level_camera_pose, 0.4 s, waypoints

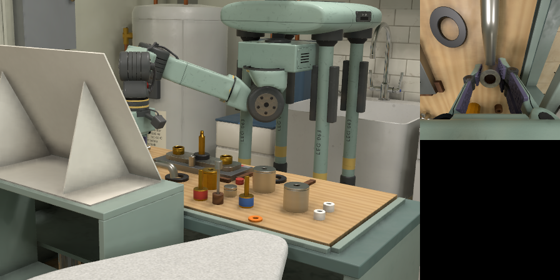R -169 376 1331, 0 100 0, -59 0 -81, 32. Camera 412, 0 22 98, 100 -2 0
R458594583500600500441500419032

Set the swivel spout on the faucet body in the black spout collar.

R460573584500600500455500410023
